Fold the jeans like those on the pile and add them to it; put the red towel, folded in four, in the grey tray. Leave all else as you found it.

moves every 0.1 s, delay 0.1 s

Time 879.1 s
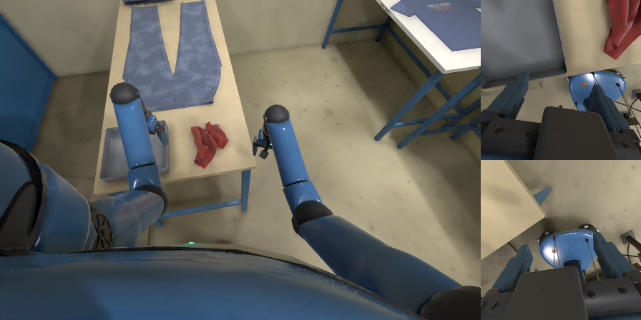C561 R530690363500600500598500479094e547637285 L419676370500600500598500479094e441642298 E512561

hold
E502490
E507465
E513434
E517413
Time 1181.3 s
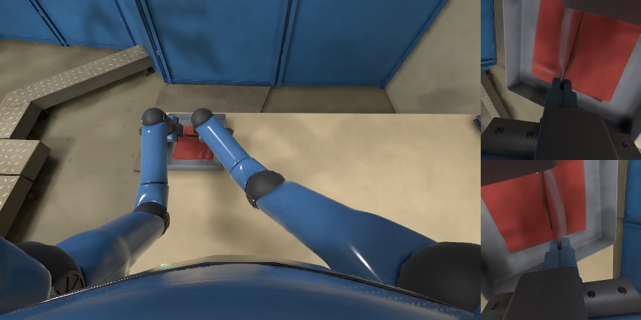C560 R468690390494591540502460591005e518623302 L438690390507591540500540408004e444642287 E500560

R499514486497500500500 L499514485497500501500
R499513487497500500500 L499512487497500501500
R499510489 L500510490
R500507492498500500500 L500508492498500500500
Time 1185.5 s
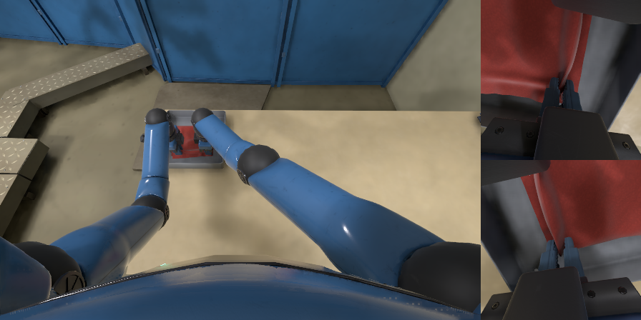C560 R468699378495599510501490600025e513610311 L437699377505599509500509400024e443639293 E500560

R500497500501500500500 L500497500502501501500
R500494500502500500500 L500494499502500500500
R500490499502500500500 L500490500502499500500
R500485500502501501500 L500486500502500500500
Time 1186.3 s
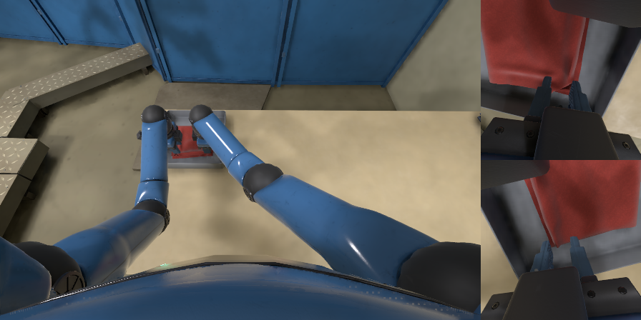C560 R468691378495599514502486599029e516619305 L437691377505599514499514401029e444641290 E500560

hold
hold
hold
hold
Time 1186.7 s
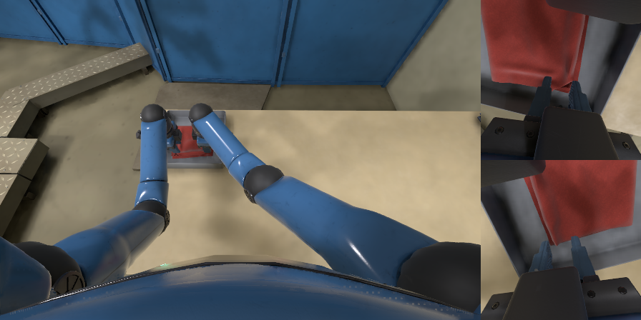C560 R468690378495599514501486599032e517620305 L437690377505599514499514401029e444641290 E500560

R500503500501500500497 L501502503500500500497
R500507500 L502505505499500500500
R500508500 L502506506498500500500
R500507501500500500497 L502506507498500500500
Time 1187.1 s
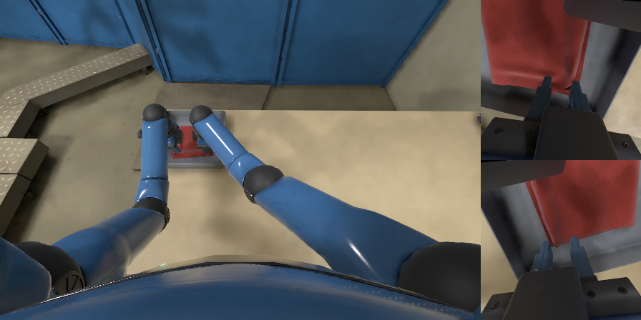C560 R468692378495599515501485599029e517620305 L437691379505599513499513401029e444640291 E500560

R500507502 L502507507
R500507501501500500497 L502507506499500500497
R500507501 L501506506498500500500
R500508500500500500497 L501506506498500500497
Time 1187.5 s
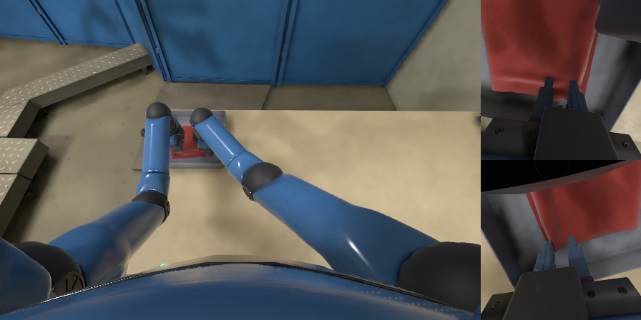C560 R468696379495599516501484599023e516618306 L438695382505599510499510400023e444637297 E500560

R500507501 L502506506
R500507501501500500497 L502506505499499500497
L501503503
R500501499500500500497 L500500501500500500497
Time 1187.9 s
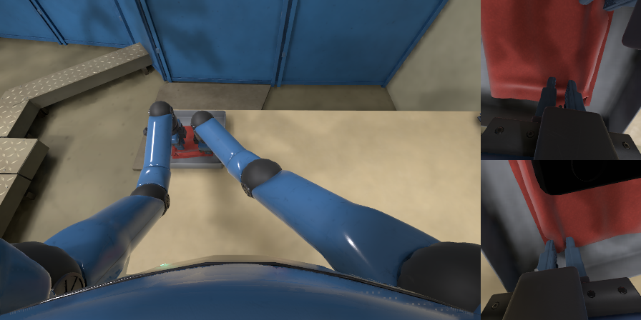C560 R468698379495599516501484599017e515616307 L439697384505600508500508400017e444635299 E500560

hold
R500500500500500500497 L500499500500500500497
hold
R500500500500500500497 L500500500500500500497
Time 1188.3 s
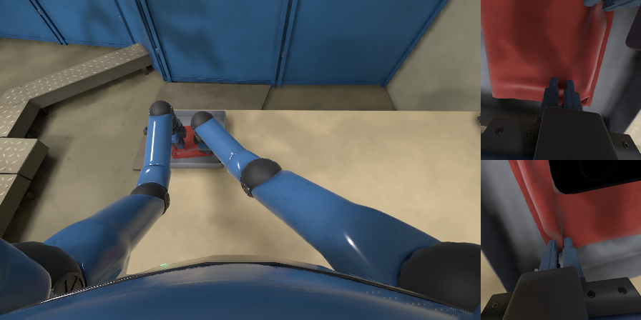C560 R468698379495599516501484599011e515616308 L439697384505600508500508400011e444635300 E500560

hold
R500500500500500500497 L500500499500500500497
R500500500
R500503500
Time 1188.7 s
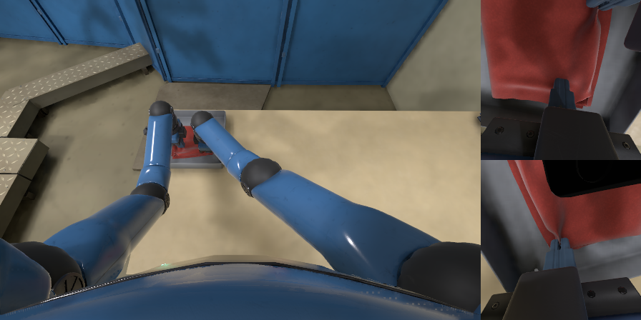C560 R468698379495599516501484599003e515616308 L439697384505600508500508400000e444635300 E500560

R500503500
R500503500
R500504500500500500506 L500500501
hold
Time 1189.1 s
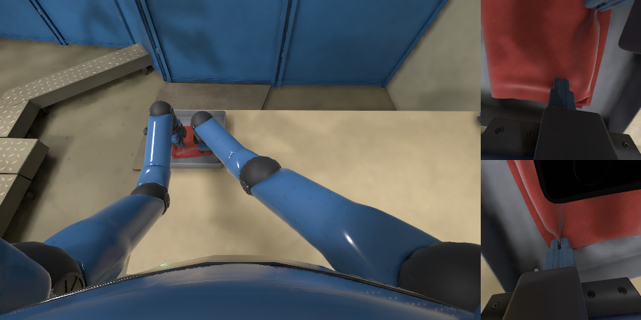C560 R468699380495598517501483599003e514615309 L439697384505600508500508400000e443635300 E500560

R501504499
hold
hold
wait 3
L499501498
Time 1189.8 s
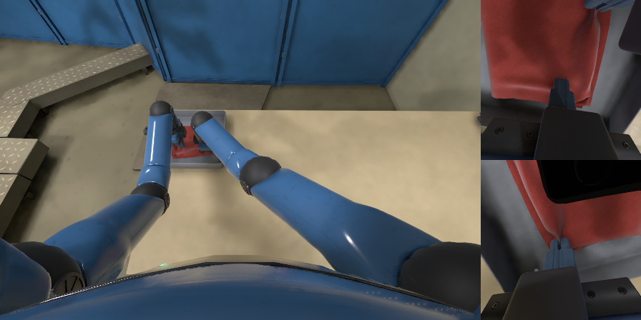C560 R468699380495598517501483599003e514615308 L439697385505600508500508400000e443635300 E500560

L499502497500500501500
L499502496
L500502496
R501505499
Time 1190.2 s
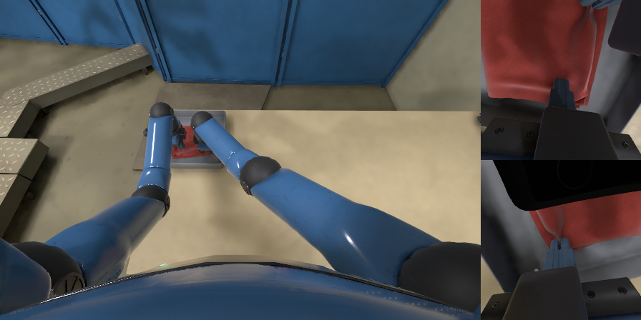C560 R468699380495598517501483599003e514615308 L438698383504600508499508400000e444636299 E500560

hold
hold
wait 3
L500501502
hold
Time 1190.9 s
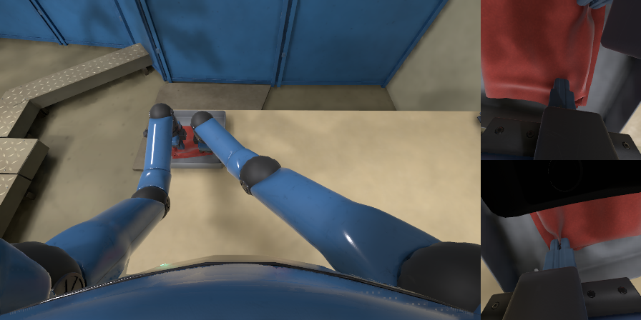C560 R468699380495598517501483599003e514615309 L438698383504600508500508400000e444636299 E500560

hold
hold
L499500500499500500500
L499501499
L499502499
